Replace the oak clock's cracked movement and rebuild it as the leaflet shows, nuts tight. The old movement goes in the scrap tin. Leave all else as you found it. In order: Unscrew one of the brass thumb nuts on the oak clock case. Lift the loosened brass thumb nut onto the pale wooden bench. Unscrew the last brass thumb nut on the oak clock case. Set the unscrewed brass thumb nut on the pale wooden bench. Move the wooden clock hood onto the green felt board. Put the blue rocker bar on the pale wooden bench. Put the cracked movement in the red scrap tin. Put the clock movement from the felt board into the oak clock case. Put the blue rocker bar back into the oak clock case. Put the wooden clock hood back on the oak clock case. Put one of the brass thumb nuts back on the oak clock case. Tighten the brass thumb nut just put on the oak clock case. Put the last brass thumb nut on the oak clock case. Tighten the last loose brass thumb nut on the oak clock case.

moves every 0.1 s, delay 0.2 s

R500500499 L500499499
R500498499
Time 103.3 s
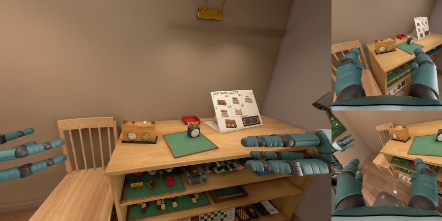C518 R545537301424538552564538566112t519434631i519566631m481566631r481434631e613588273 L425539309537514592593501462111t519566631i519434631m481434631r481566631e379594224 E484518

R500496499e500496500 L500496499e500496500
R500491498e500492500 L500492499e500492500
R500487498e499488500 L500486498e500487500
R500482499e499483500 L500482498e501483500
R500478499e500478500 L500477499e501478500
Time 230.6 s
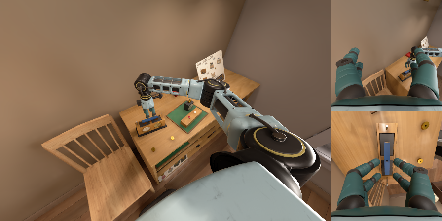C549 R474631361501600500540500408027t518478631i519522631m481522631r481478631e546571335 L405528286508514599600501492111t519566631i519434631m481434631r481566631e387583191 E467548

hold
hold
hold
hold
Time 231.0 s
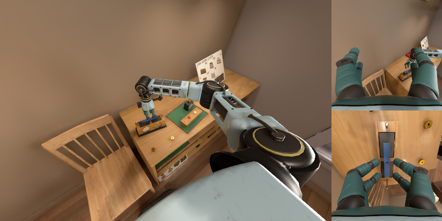C549 R474633361500600500540500408027t518478631i519522631m481522631r481478631e546572335 L405528286508514599600501492111t519566631i519434631m481434631r481566631e386583191 E467548

R502509499
R502518499
R502522499
R501520499
R501513500
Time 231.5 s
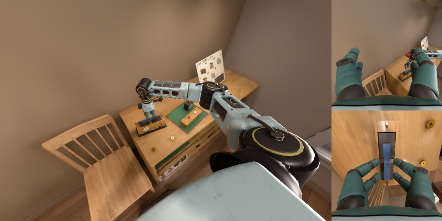C549 R474637361500600500540500408027t518478631i519522631m481522631r481478631e546573335 L405528286508514599600501492111t519566631i519434631m481434631r481566631e386583191 E467548

R501507499
R501503499
hold
hold
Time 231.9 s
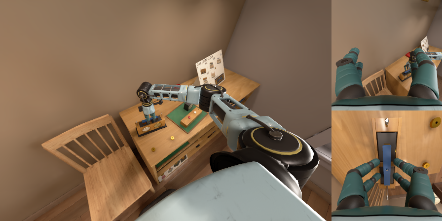C549 R474642361500600500540500408027t518478631i519522631m481522631r481478631e545575334 L405528286508514599600501492111t519566631i519434631m481434631r481566631e386583191 E467548

hold
Rt500506500i500495500m500495500r500505500
hold
Rt500506500i500494500r500505500
Rt500506500i500494500m500495500r500505500
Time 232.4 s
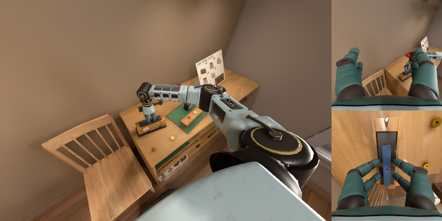C549 R474642361500600500540500408024t518481631i519520631m481520631r481480631e545575334 L405528286508514599600501492111t519566631i519434631m481434631r481566631e386583191 E467548

Rt500506500i500495500m500495500r500505500
Ri500494500m500495500r500505500
Rt500500499i500499499m500499500r500505500
Rt500505498i500493497m500495498r500505498
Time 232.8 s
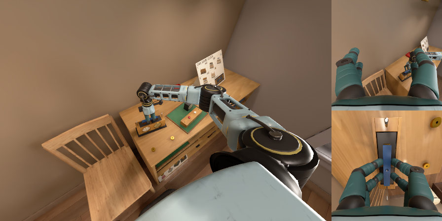C549 R474642361500600500540500408013t518486632i519516632m481515631r481485631e545575334 L405528286508514599600501492111t519566631i519434631m481434631r481566631e386583191 E467548

Rt500508497i500488495m500490496r500509496
Rt500510497i500486495m500488495r500511495
hold
Ri500487495
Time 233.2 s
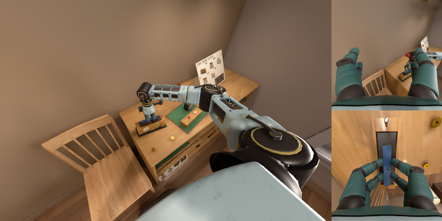C549 R474642361500600500540500408011t518487631i519515631m481515631r481487631e545575334 L405528286508514599600501492111t519566631i519434631m481434631r481566631e386583191 E467548

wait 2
R502488499
R503478497
R507476490
R513484481500499500500
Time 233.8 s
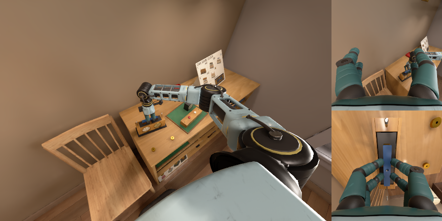C549 R475641361500600500540500408011t518488631i519515631m481514631r481487631e545575334 L405528286508514599600501492111t519566631i519434631m481434631r481566631e386583191 E467548

R521502470
R527519462
R530532457
R530539457
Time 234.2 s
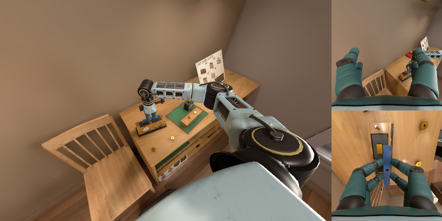C549 R478636356500600501540501409011t518488632i519515631m481514631r481487631e551573334 L405528286508514599600501492111t519566631i519434631m481434631r481566631e387583191 E467548

R525544464499499500500e519510492
R518547473e510513492
R510546485e500514494
R505542493
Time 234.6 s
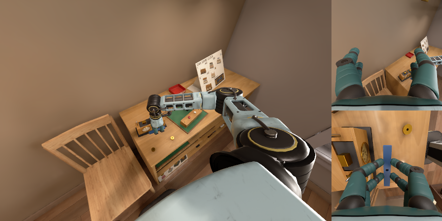C549 R487648342500600501541501409011t518488631i519515631m481514631r481487631e561577331 L405528286508514599600501492111t519566631i519434631m481434631r481566631e386583191 E467548

R502531498
R501520499
hold
R501503499
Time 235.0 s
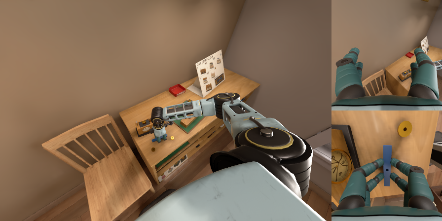C549 R490663338500600500541500409011t518488631i519515631m481514631r481487631e561581329 L405528286508514599600501492111t519566631i519434631m481434631r481566631e386583191 E467548

hold
hold
R501501499t500506498i500490497m500492497r500508497
R501500499t500502499i500497499m500497499r500503499
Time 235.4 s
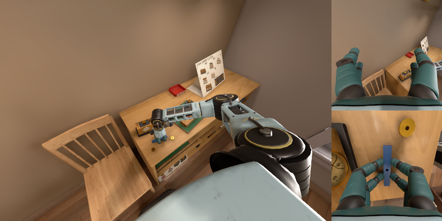C548 R490665338500600500541500409011t518488631i519515631m481514631r481487631e560582329 L405528286508514599600501492111t519566631i519434631m481434631r481566631e386583191 E467548

Rt500499500i500501500m500501500r500499500
R501499499t500497500i500503500m500503500r500497500
R501497500t500495500i500505500m500505500r500495500
R501493500t500490500i500509500m500509500r500491500
R501483500i500506500m500506500r500494500
R501471501t500495500i500503500m500503500
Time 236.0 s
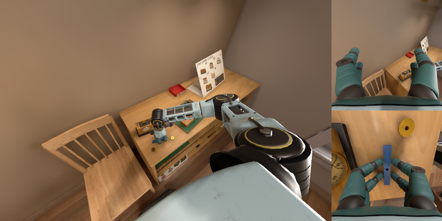C548 R490665338500600500541500409018t518484631i519518631m481518631r481483631e560582329 L405528286508514599600501492111t519566631i519434631m481434631r481566631e386583191 E467548

R500457506t500499500
R500448512500500499500
R499446521502500494500
R497450529505501488500
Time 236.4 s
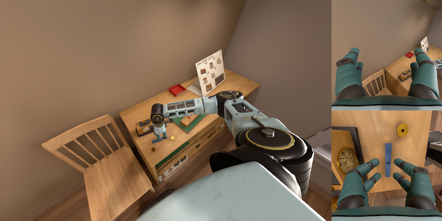C548 R490654339500600500541501409030t518477632i519523632m481523631r481478631e562579330 L405528286508514599600501492111t519566631i519434631m481434631r481566631e386583191 E467548

R495456539507501483500
R493461546509501480500
R493466549509501479500
R494471545509500481500
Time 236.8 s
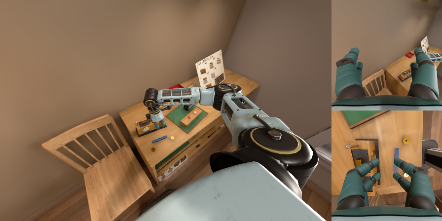C548 R489637350513599506540500409029t518477632i519523632m481522631r481478631e558573333 L405528286508514599600501492111t519566631i519434631m481434631r481566631e386583191 E467548

R496484533507500486500
R498497521505500492500
R500504510
R501504505
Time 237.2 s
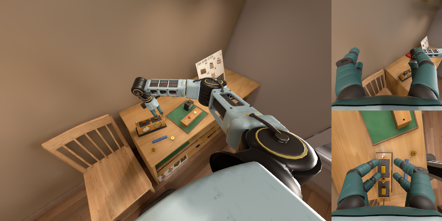C549 R488629364533594513540499408029t518477632i519523632m481522631r481478631e544568336 L405528286508514599600501492111t519566631i519434631m481434631r481566631e387583191 E467548

hold
hold
hold
hold
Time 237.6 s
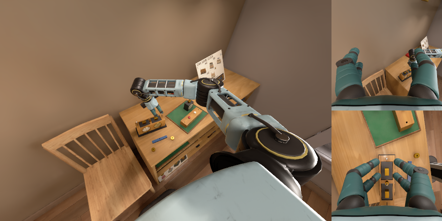C549 R488630367534593515540500408029t518477632i519523632m481522631r481478631e541569336 L405528286508514599600501492111t519566631i519434631m481434631r481566631e386583191 E467548

hold
R501509499
R501518499
R500526499
R500527499
R501524499
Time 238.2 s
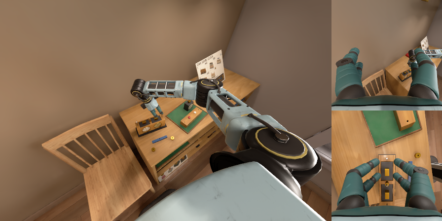C549 R487633367534593515540500408029t518477632i519523632m481522631r481478631e540570335 L405528286508514599600501492111t519566631i519434631m481434631r481566631e386583191 E467548

R501519499
R501512499
R501507499
hold
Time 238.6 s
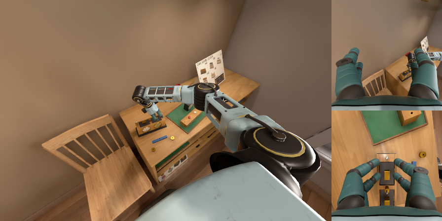C549 R487642366535593515540500408029t518477632i519523632m481522631r481478631e539573334 L405528286508514599600501492111t519566631i519434631m481434631r481566631e387583191 E467548

hold
hold
Rm500491500r500499500
Rm500488498r500507501
Rm500488497r500512498
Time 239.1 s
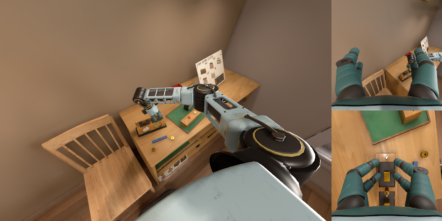C549 R487644366534593515540500408029t518477632i519523632m481522631r481478631e538574334 L405528286508514599600501492111t519566631i519434631m481434631r481566631e387583191 E467548

Rm500487496r500512497
Rm500489497r500514496
Rm500489497r500514495
Rr500514495
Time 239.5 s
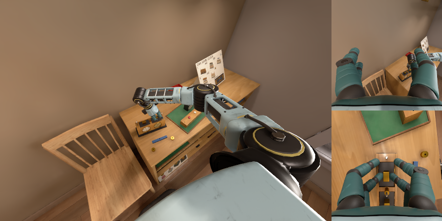C549 R487644366534593515540500408029t518477632i519523632m481512629r481485631e538574334 L405528286508514599600501492111t519566631i519434631m481434631r481566631e387583191 E467548

Rm500489496r500513494
hold
hold
R501487500r500512495
R501475500
